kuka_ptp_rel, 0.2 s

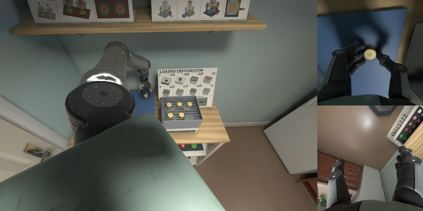R joints -36 139 49 109 -77 36 58, 490 -272 459, 0 0 -100, 0 100 0, 126, tips 0 -75 145, 23 74 147, 0 74 147, -23 74 147. L joints 71 70 -124 53 -41 22 -135, 375 712 26, 0 1 -100, 77 -64 -1, 28, tips 0 23 145, 23 -19 146, 0 -22 147, -23 -18 146. Torso joints 923. Base. Head 58 52. Camera 95 65 782, 33 52 -79, 85 -53 0

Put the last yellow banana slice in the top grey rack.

R: PTP_REL {A1 0.15, A2 -0.22, A3 -0.01, A4 0.23, A5 -0.05, A6 -0.05, A7 0.01}
L: PTP_REL {A1 3.97, A2 4.65, A3 0.47, A4 8.01, A5 -2.76, A6 -4.92, A7 -0.85}
L: GRIP(12.2)
L: SET_index({index_x 0.0, index_y 1.0, index_z 0.8})
L: SET_middle({middle_x 0.0, middle_y 1.1, middle_z -0.2})
